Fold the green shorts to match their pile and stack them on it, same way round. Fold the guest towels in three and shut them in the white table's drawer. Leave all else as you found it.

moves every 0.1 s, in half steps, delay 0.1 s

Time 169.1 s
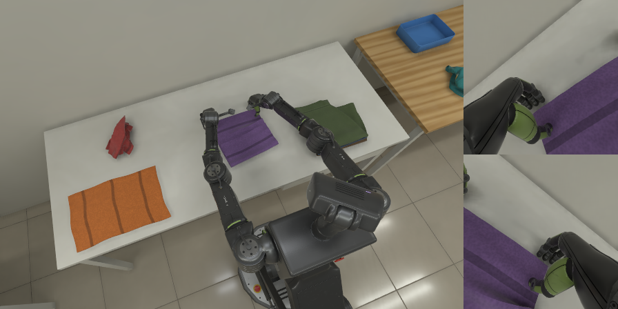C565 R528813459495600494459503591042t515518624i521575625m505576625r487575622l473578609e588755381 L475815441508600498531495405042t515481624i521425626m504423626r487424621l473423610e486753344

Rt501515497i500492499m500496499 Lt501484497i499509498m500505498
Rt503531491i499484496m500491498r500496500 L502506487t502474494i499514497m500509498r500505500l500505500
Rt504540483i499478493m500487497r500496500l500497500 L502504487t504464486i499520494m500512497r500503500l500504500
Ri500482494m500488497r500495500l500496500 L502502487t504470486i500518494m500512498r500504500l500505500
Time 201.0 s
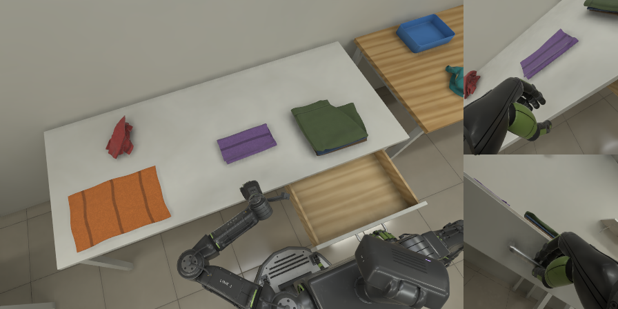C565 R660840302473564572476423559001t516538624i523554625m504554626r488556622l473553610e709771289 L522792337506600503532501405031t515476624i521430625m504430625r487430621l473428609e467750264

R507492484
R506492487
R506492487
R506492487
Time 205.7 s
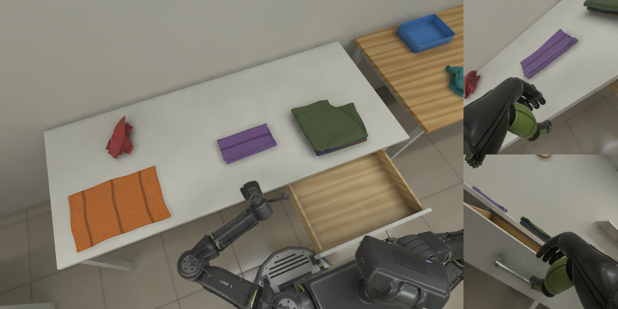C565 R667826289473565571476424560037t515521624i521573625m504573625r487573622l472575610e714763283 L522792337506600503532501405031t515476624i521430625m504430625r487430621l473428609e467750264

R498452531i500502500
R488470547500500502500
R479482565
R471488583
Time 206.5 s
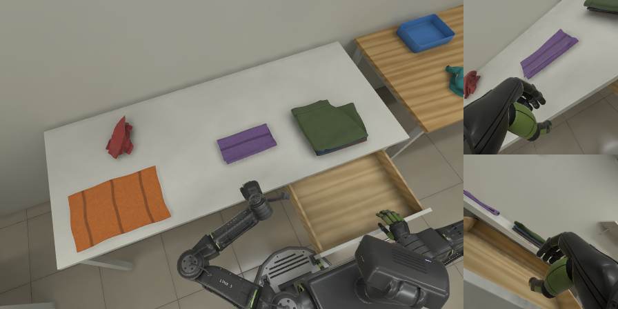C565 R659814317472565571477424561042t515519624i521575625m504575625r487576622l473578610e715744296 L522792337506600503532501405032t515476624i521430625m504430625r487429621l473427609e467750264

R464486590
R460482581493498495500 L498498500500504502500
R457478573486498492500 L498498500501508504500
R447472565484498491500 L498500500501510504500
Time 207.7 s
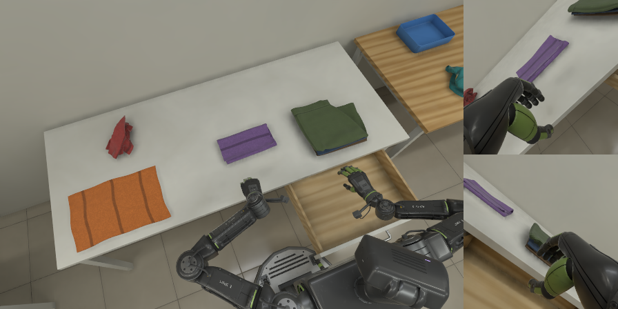C565 R621799359481585549464447577047t515516624i521577625m504578625r487578622l473580610e712745302 L521792340499600504515504401047t515484624i521422625m504422625r487422621l473420609e466749263

R419480544488494492500e440584558 L494500511502506502500
R418482540488492492500e430572562 L491500518502504502500
R417484536490490492500e422560563 L488500523504502501500
R414482532490490492500 L483498532505500503500
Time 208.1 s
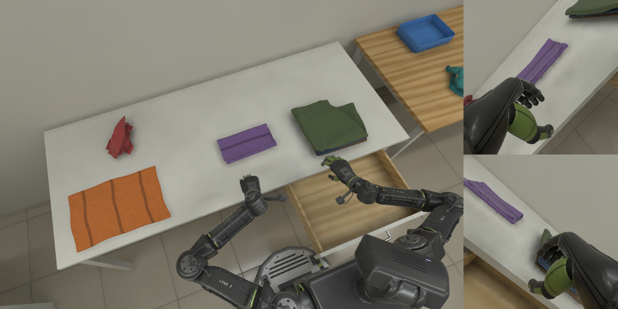C565 R603796368484591539457458580047t515516624i521577625m504578625r487578622l473580610e700764314 L520792343498600506510506401047t515484624i521422625m504422625r487422621l473420609e466749263

R414484530490492492500 L481498538507500503500
R414486530491492494500 L478498545506500501500
R414488532491490494500 L477500549504500501500
R417488534490490492500 L477500553504500501500
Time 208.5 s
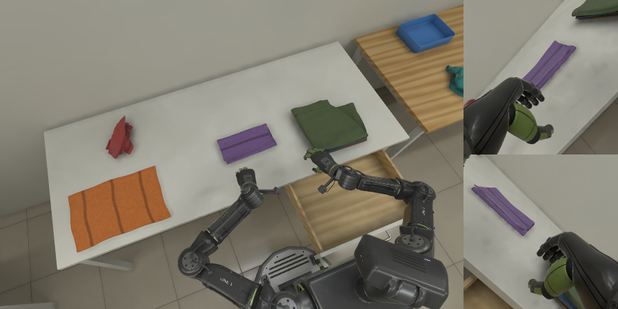C565 R585793375487594531449467580047t515516624i521577625m504578625r487578622l473580610e681772328 L515793353496599509510510401047t515484624i521422625m504422625r487422621l473420609e468750266

R419490537493492493500 L475500553506500501500e513496524
R424494542493494495500 L475500553507500503500
R427498546495496497500 L475500553507500503500
R430500550498498498500 L476502555507500503500
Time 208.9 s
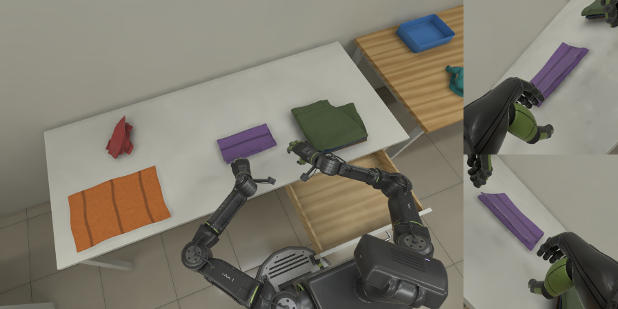C565 R568792384491597523443476579047t515516624i521577625m504578625r487578622l473580610e662772337 L510793365495599513510513401047t515484624i521422625m504422625r487422621l473420609e470749270

R433502553498500500500 L472506558507498503500
R435506557498500500500 L471508562507498503500
R436510561e423482512 L471510564506500501500
R442510560500502500500e425478510 L471510564506500501500
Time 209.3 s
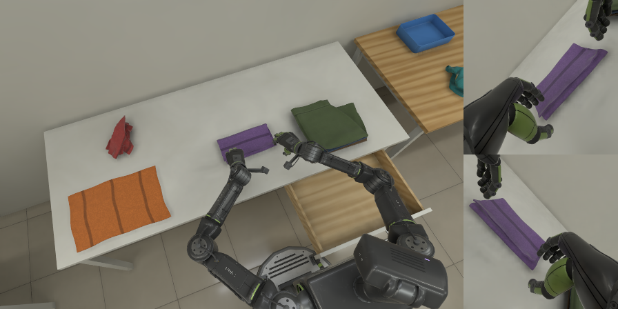C565 R553793396492598520442479579047t515516624i521577625m504578625r487578622l473580610e645770341 L504795378493598516510517402047t515484624i521422625m504422625r487422621l473420609e474751276

R449510554500502500500e428478505 L472510560507500503500
R461510544 L478506547
R476506533 L485504531504500501500
R491502516500502502500 L495500515
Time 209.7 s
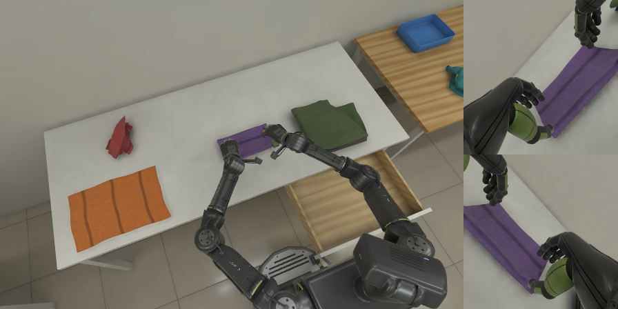C565 R542796406493598519442480579047t515516624i521577625m504578625r487578622l473580610e630766343 L498798390493598519510520402047t515484624i521422625m504422625r487422621l473420609e480752283

R499498504 L501498504
hold
hold
hold
hold
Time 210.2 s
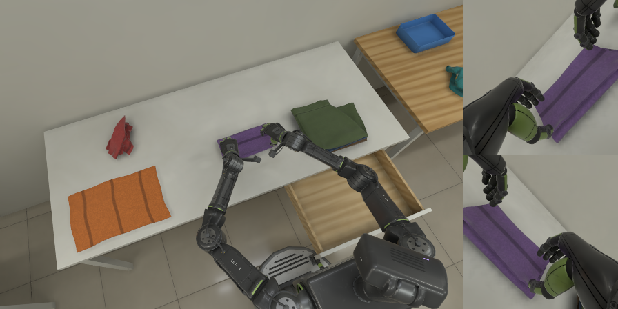C565 R542796408492598519443480579047t515516624i521577625m504578625r487578622l473580610e627765343 L498798392493598520510521403047t515484624i521422625m504422625r487422621l473420609e482752285

R504498499
R506498499 L504498499
hold
hold
L502498498
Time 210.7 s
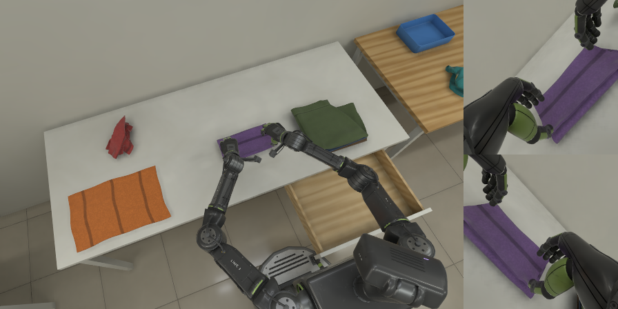C565 R542796408492598519443480579047t515516624i521577625m504578625r487578622l473580610e628765343 L498798392493598520510521403047t515484624i521422625m504422625r487422621l473420609e482752285

hold
R502502498 L502502498
R502508498 L503508495
R504516497 L503516495
R506524499 L503524493e502506502
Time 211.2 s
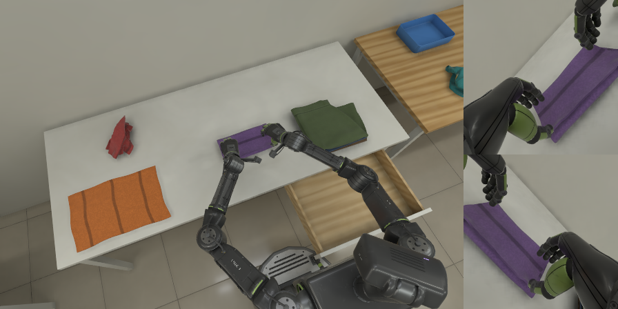C565 R542798408492598519443480579047t515516624i521577625m504578625r487578622l473580610e628766343 L499800392493598520510521403047t515484624i521422625m504422625r487422621l473420609e482753285

R506532499500498500500 L503530493
R506536499 L505532493500500502500
R506536499502500500500 L505534493
R506534497502500500500 L505532493
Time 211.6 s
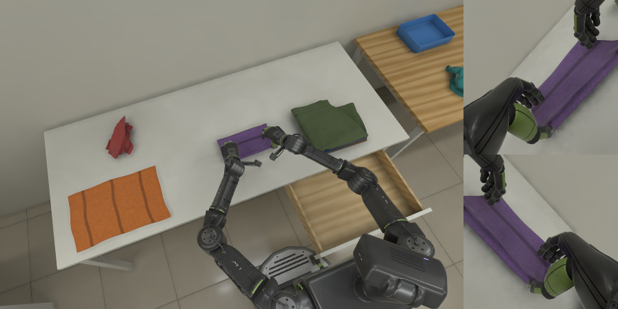C565 R543805408492598519442480579047t515516624i521577625m504578625r487578622l473580610e628769341 L499807391492598520510521403047t515484624i521422625m504422625r487422621l473420609e482755284

R506528497 L505526493
R504518499 L505520493
R504510497 L503512495
R504504497
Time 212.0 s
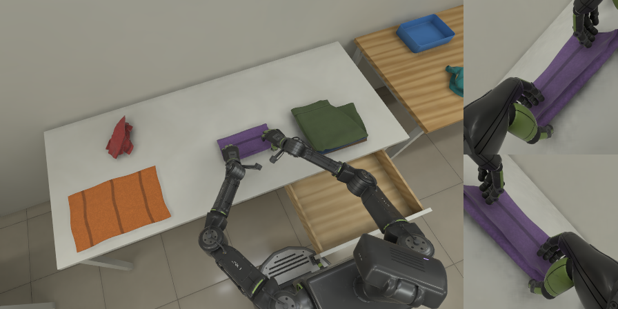C565 R544811408492598520442479579047t515516624i521577625m504578625r487578622l473580610e628772340 L499813390492598520510521403047t515484624i521422625m504422625r487422621l473420609e483759284

hold
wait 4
R500496498
hold
hold
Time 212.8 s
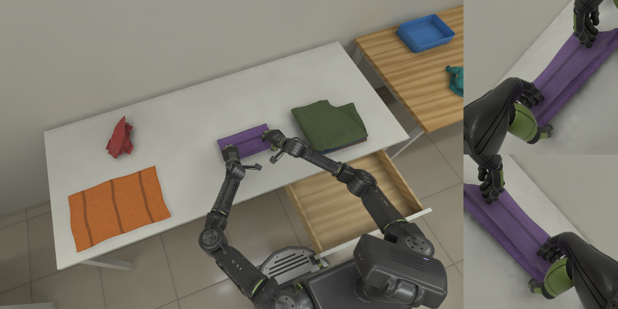C565 R544811408492598520442479579047t515516624i521577625m504578625r487578622l473580610e628772340 L499813390492598520510521403047t515484624i521422625m504422625r487422621l473420609e483759284

R502496498
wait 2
R502500498 L502500498
R502502498 L502502500
R502504500 L502504500
R500504500 L500504500
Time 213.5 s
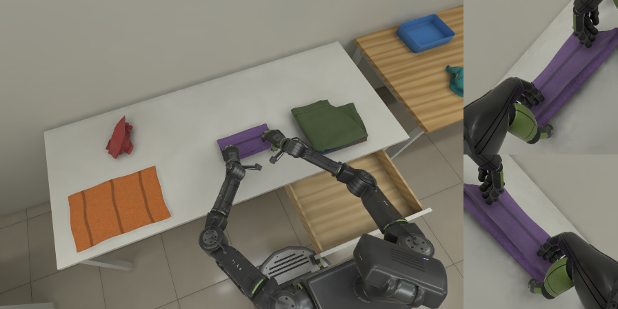C565 R544811408492598520442479579047t515516624i521577625m504578625r487578622l473580610e628772340 L499813390492598520510521403047t515484624i521422625m504422625r487422621l473420609e483759284

R500504498
R500502498 L502504498
R502504500
hold
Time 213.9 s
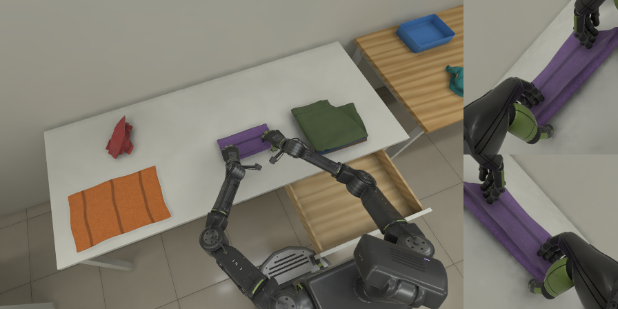C565 R543812408492598520442479579046t515516624i521577625m504578625r487578622l473580610e628772340 L499814390492598520510521403047t515484624i521422625m504422625r487422621l473420609e483759284

R502504500 L500504500
Rt501500501
R500506500
L500506498
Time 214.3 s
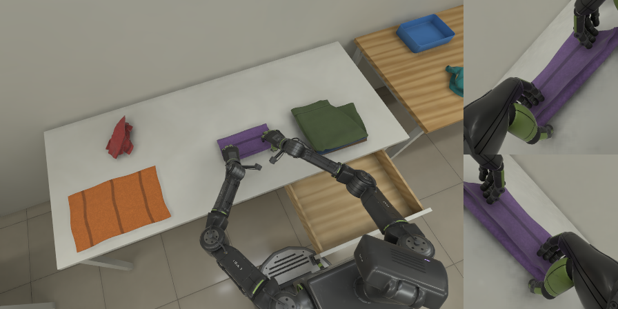C565 R544812408492598520442479579047t515516624i521577625m504578625r487578622l473580610e628772340 L499814390492598520510521403047t515484624i521422625m504422625r487422621l473420609e484759284

R502506500
hold
Lt501500500
Rt501500500
Rt501501500r500497500l500497500 Lt500499500r500504500l500504500
R500506502500500500500t501509499i500496500m500498500r500494500l500494500 L500506502498500500500t501490499i500504500m500502500r500506500l500505500
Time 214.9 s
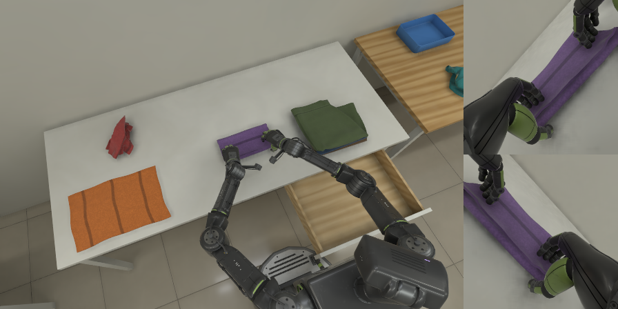C565 R543812409492598520442480579047t515516625i521577625m504578625r487578622l473580610e627772340 L499814390492598520510521403047t515484624i521422625m504422625r487422621l473420609e484759284

R499508504498500498500t501519497i499491499m500495499 L501506504498500498500t502478496i499510499m500505499
R497506505496500499500t503531491i499484497m501491498 L499506506498500498500t503467491i499517497m500509498l500502500
R498502502496500499500t503531489i499482496m501489498r500496500l500496500 L499502504496500499500t503469489i499519496m500511498r500504500l500504500
R500500502500500500500t503527487i500481494m500488497r500495500l500495500 L500500502498500500500t502475489i500519495m500512498r500506500l500506500
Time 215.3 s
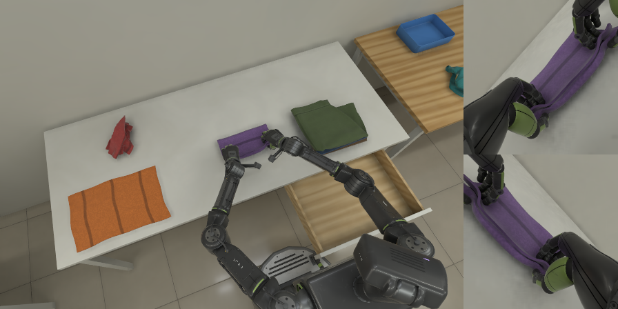C565 R543813410493598517441482579013t517540619i520566624m504571624r487571622l473574610e626771340 L499815391493598518510519402011t517457619i521433624m504430623r487428621l472425609e485759285

R500502502504500499500t501515494i500486496m500491498r500494500l500493500 L500500502502500502500t501486494m500509499r500507500l500508500
R500502502506500501500t501511496i500487497m500493499r500494500l500494500 L500502502505500503500t500490496i500514496r500506500l500507500
R498502502507500503500t501512495i499486496m500493499r500495500l500495500 L500504502507498503500t500492497i499513497m501506499r500505500l500506500
R498504502507500503500t500511496i499486496r500496500l500496500 L501504504507498503500t499493498r500504500
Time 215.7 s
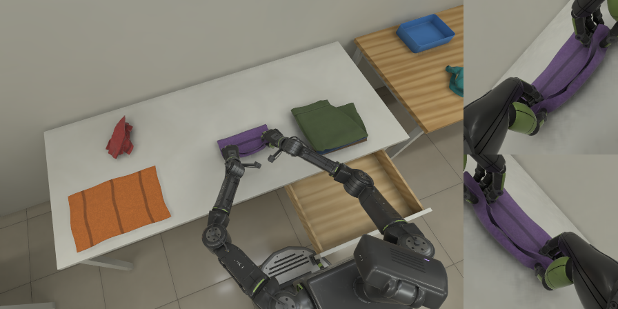C565 R542813410492598520441479578003t518546618i521564624m504564624r487564622l473566610e625771340 L499814392492598520510521403003t518454618i521435624m504436624r487436622l472434609e486759286

R498504502507500503500t501514494i500484495m500493498r500496500l500496500 L501504504507500503500t500489496i499515496m500506499r500503500l500503500
R498504502509500504500t501516493i500483495m501492498 L500504502509500504500t501483492i500518494m500508498r500503500
R500504502511500504500t502519490i500481493m501491497r500497499 L500504502511500504500t502479490i500520493m500510497l500502500
R500504502511500504500t502523487i499478491m500490496l500498500 L500504502511500504500t502477487i499522491m501510496r500502500l500502500
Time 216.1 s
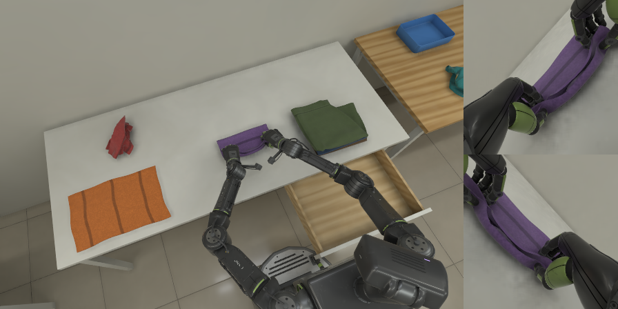C565 R541813411490596526442473577002t518546619i521563625m504562624r487560622l473561610e626773339 L499815393489596526509527404002t518454619i521436625m504437625r487440622l472438609e486761285

R498506502511500504500t502524486i499477491m500489496r500498500 L501504504511500504500t502476486i499523491m501511496r500502500l500502500
Rt502524486i498477491r500498500 L501504504t502476486i500524491r500503500l500502500
R498504502t501525486m501489496r500498500l500498500 L501504504502500502500
Ri497476491r500498500 Li498525490m500512495
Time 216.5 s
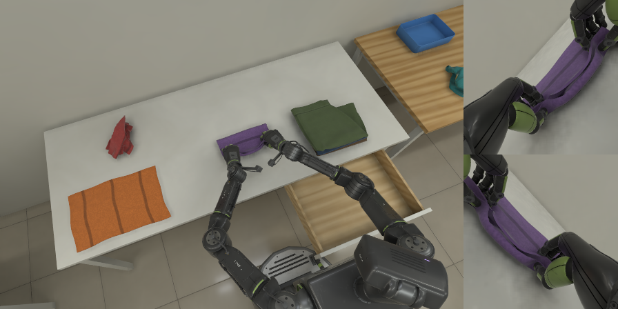C565 R541813412487594532443467575001t519546619i522563625m504561624r487558622l473560610e627775338 L499815395488594532509533406001t519453619i522436626m505438625r487442622l472441609e486764284

Rt502525485i499475490m501489495r500498500 Lt501475485r500502500l500501500
Rt502526485i500474490r500498500l500498499 Lm500512495
Rm501488495
L500504498
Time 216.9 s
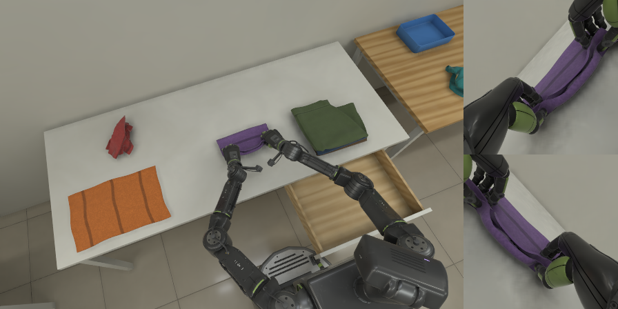C565 R540813412487594532443467575000t517547620i516563626m504560624r487556622l473557609e626775338 L499815395487594533508534406001t517453619i518436625m504439625r487443622l472442609e486764284

Rt504527484i504474489r500498500 Li502526490
Lt503475485
Ri501473489l500499500 Lt501474485m500513495l500501500
Rm500488495 Lt500473484i490522491r500502499
